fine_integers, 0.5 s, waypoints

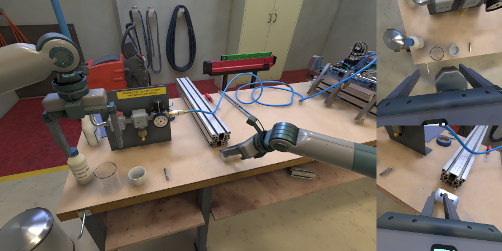R 644 -343 63, 65 26 -72, 40 -92 3, 26. L 601 123 230, 0 0 -100, 0 -100 0, 128. Camera 140 -26 586, 79 -22 -57, -27 -96 0
64358,-34282,6321,-27386,-5870,-11250,2572,60139,12269,22985,-31394,-8,32,12800

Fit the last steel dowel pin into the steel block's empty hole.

62174,-27374,9041,-26160,-17707,-10616,2572,60142,12284,22970,-31410,-13,18,12800
